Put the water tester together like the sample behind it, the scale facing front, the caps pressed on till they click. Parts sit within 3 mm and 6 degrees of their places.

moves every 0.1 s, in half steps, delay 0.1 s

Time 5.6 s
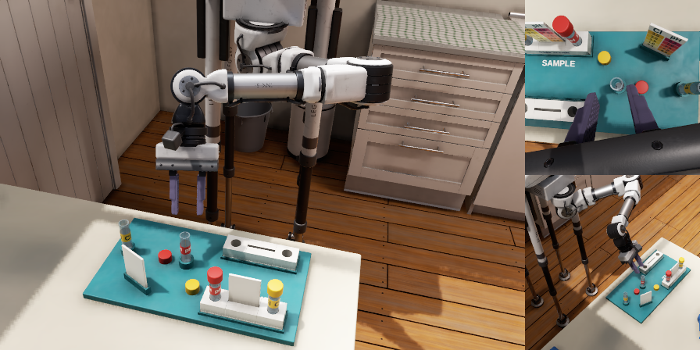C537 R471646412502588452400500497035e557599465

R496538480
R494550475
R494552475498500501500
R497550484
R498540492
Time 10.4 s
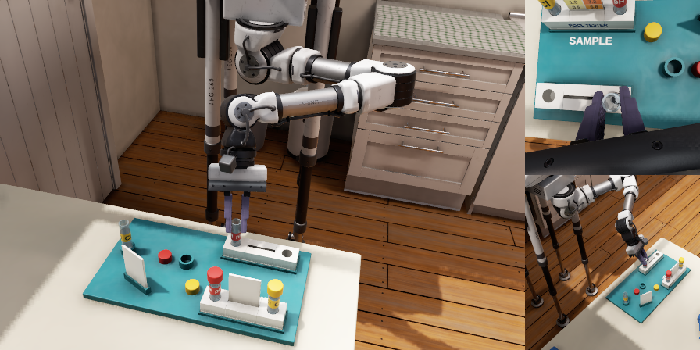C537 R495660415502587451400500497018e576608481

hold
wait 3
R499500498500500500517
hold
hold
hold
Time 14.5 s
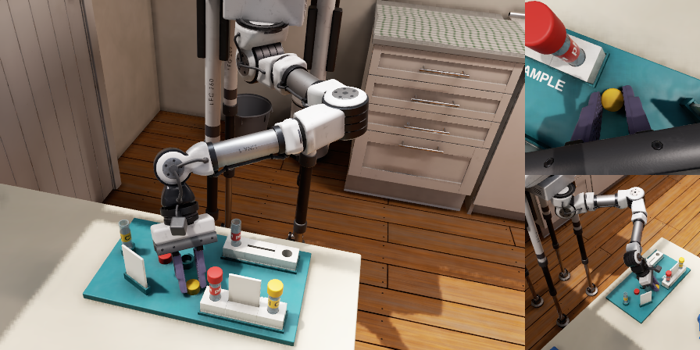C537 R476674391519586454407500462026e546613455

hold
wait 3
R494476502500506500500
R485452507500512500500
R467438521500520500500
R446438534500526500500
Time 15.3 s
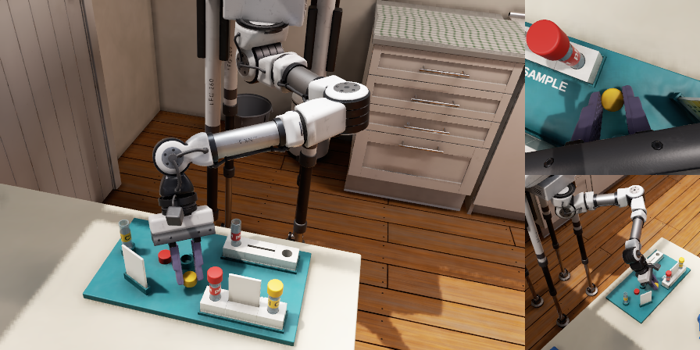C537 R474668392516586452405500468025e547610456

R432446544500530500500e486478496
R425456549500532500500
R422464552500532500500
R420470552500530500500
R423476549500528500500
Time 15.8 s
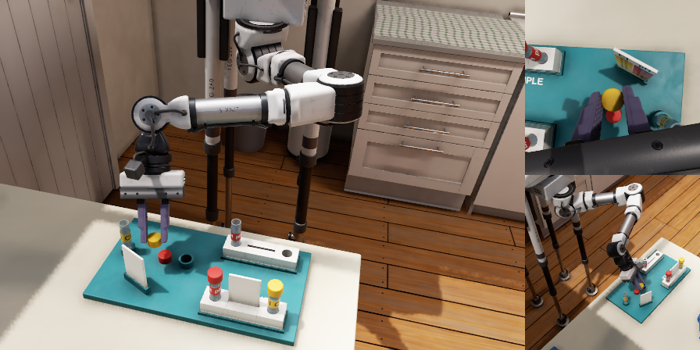C537 R455655404503586450400500495025e542603454

R428482546500526500500
R444492536500520500500
R462498527500516500500
R481502514
hold
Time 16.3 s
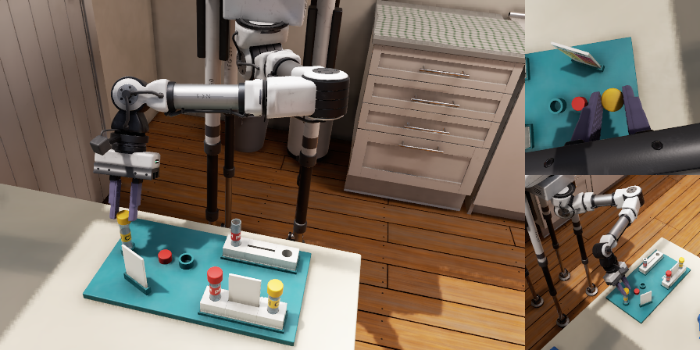C537 R440652414493586450401501514025e534601452

hold
R499500498
hold
R500504500503500501500
R500506500
R500508500e501514497
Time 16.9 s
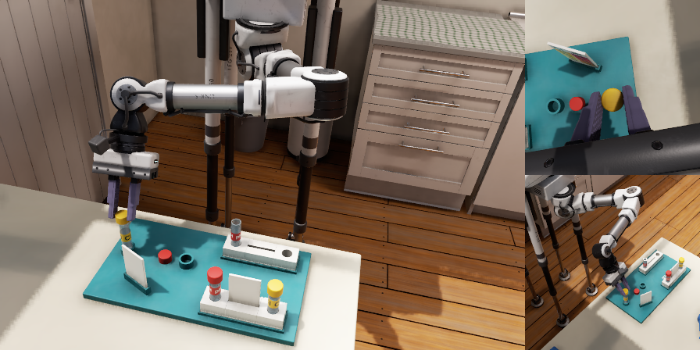C537 R439653414493587450401500514025e534601451

R498510501
R498512501
R500510500
R501514502
R500518500
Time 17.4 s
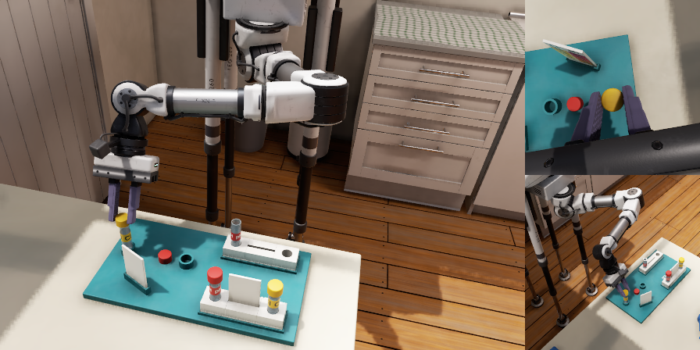C537 R439654414493586450401500514025e534603451

R500522500
R500526500
R500528500
R499532498
R497536499
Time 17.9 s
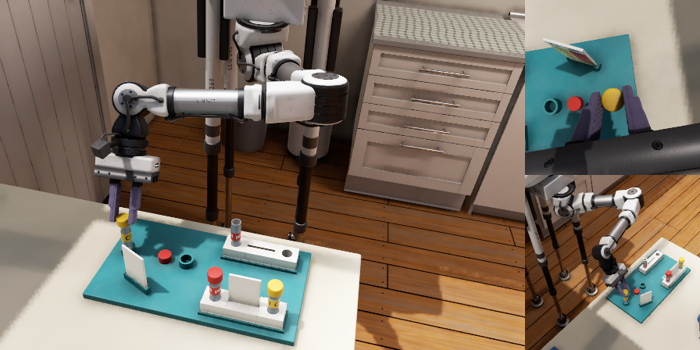C537 R440655414493586449401500514026e534603451

R497502499502500499500
R498496501503500501500
hold
R502500499
hold
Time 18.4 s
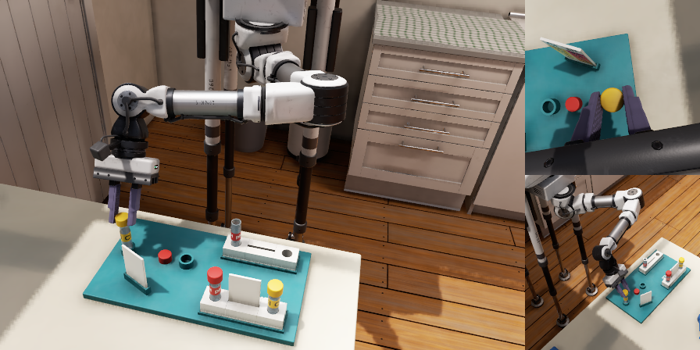C537 R439656414493586450401500514026e534603451

hold
R500494500502500499500
R498488501
hold
hold
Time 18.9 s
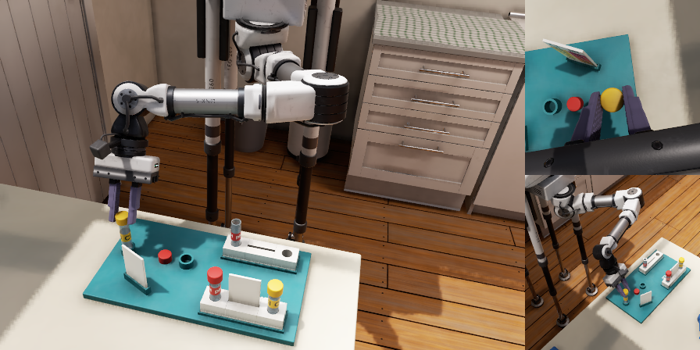C537 R439654414493587450401500514026e534603451

hold
R502502499499500503500
R503506501495500506500
R503508501495500506500
R500510500
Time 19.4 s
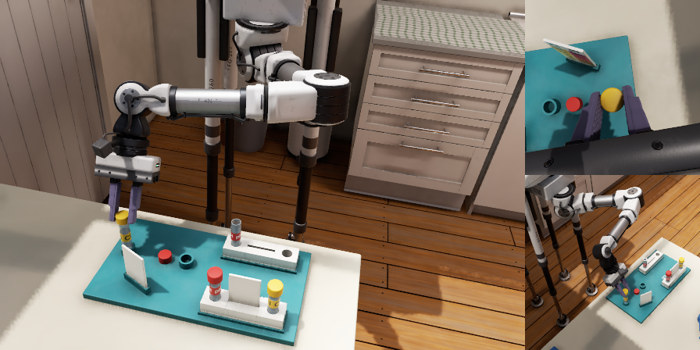C537 R439655414491585449401498514026e535603451

R499512498
R500512500
R502512499
R502516499
R502520499
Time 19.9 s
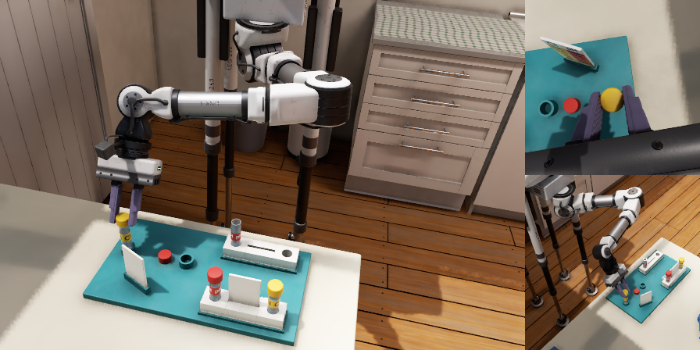C537 R439656414489585448401497515026e536604452

R502524499
R502530499
R502532499
R502536499
R501502497503500497500
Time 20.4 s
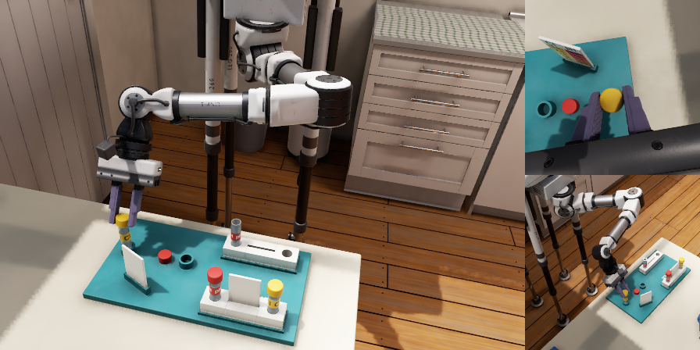C537 R439657414488584446401496515026e536605452

hold
hold
hold
hold
hold
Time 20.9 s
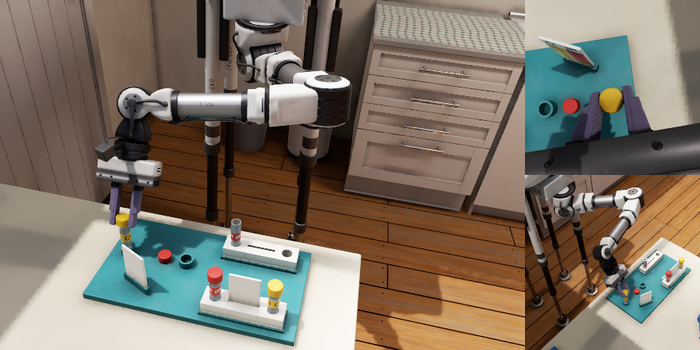C537 R439657414490585448401497515026e535604452

R503496501502500499500
R503490501
hold
R500496500
hold
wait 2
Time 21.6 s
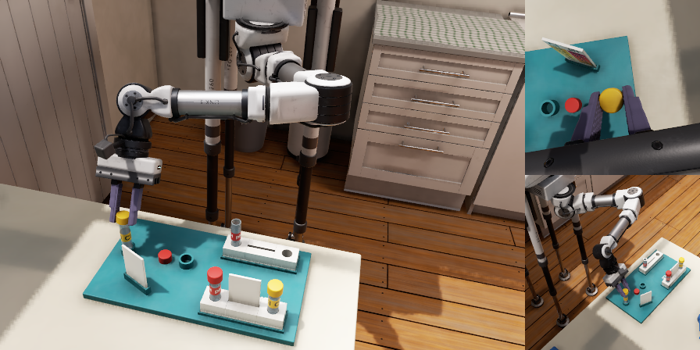C537 R439655414490585448401497514026e536603452

R500502500505500496500
R500502500513500494500
R500502500517500493500
R500504500515498495500
R498506501
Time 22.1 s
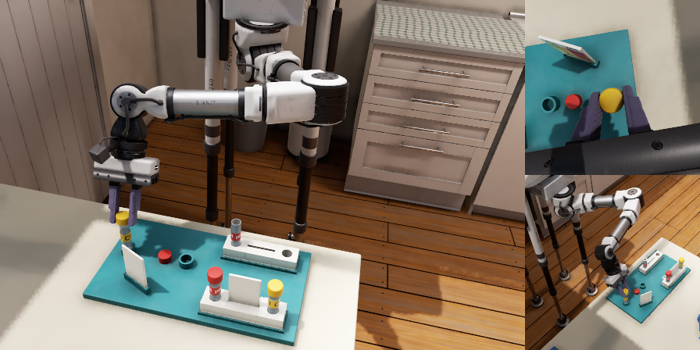C537 R440656414493590456401500514026e534603451

R498510501504500499500
R500512500
R502512499
R500514500500500500500
R500518500
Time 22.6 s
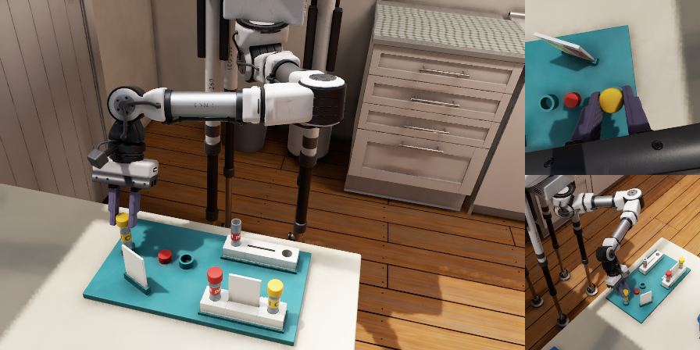C537 R439657414494591458401500514026e532604451

R500522500
R500526500
R500530500
R498534501
R499504498500500500500
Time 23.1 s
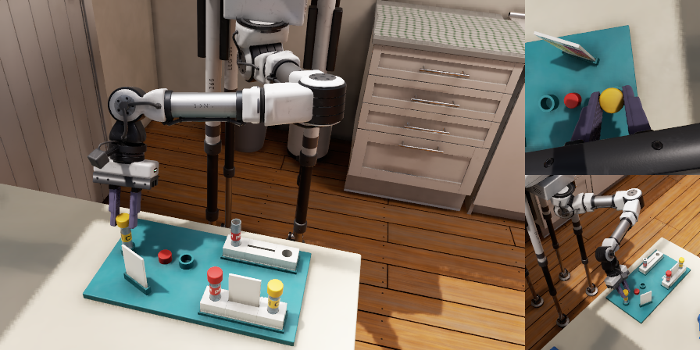C537 R440658414495590457401501514026e532604450

R499500498503500501500
R499500496503500501500
hold
hold
hold
R501500502
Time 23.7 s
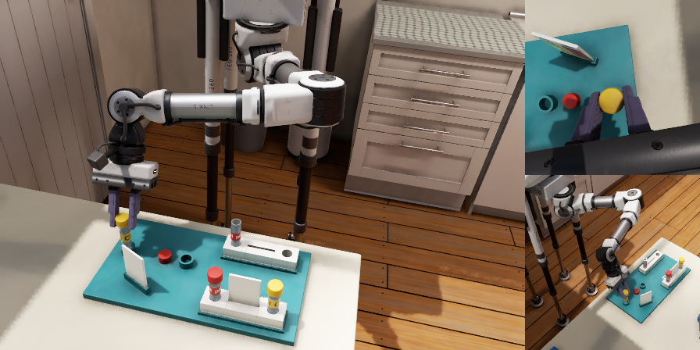C537 R439658414494590458401500514026e532604451

R501496502502500499500
R500490500
hold
R500496500
hold
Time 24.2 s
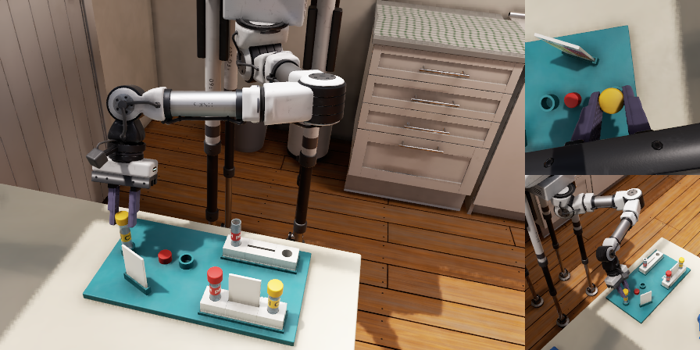C537 R439657414494591459401500514026e532603451

hold
R500504500
R500506500
hold
hold
hold
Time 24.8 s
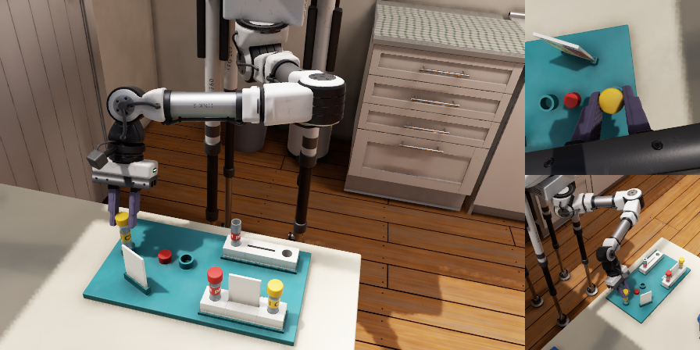C537 R439657414495591459401500514026e532603451

R498502501
hold
R500504500
R500506500
R501510502
R500512500
